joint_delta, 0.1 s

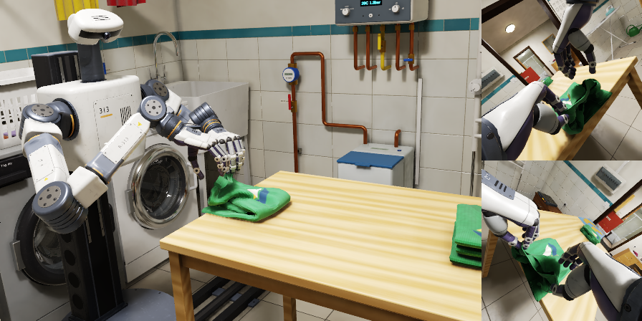R joints 59 30 -47 122 45 -88 38, 521 -44 908, 16 9 -98, 85 50 19, 44, tips 15 17 125, 21 76 126, 4 76 125, -13 77 122, -27 79 109. L joints 35 34 -39 136 23 -76 36, 498 63 880, 41 -22 -89, -79 41 -47, 0, tips 16 -35 123, 21 -47 125, 6 -47 126, -13 -47 121, -27 -49 109. Torso joints 543. Base. Camera 1324 -1048 1314, -55 78 -28, 83 56 -7

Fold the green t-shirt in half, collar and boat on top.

R503491491479506494492501t500500500i500500500m500500500r500500500l500500500 Lt504468484i498518491m499510493r500500500l500499500 B500500500
